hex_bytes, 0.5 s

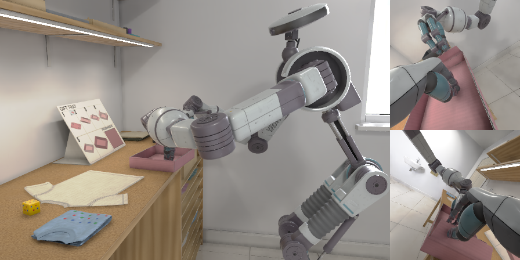R -57 317 1627, -15 85 -50, -28 -52 -81, 44, tips 20 22 155, 30 86 154, 6 86 154. L -118 406 1522, 3 99 15, -19 15 -97, 0, tips 18 -57 150, 30 -64 154, 4 -61 153. Base. Camera 428, 0 17 98, 100 0 0

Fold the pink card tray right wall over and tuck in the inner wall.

800800800800800800BE180C8707EA8008008008008008008018047F980180B7F5FFF800800800800800800800800800800800800
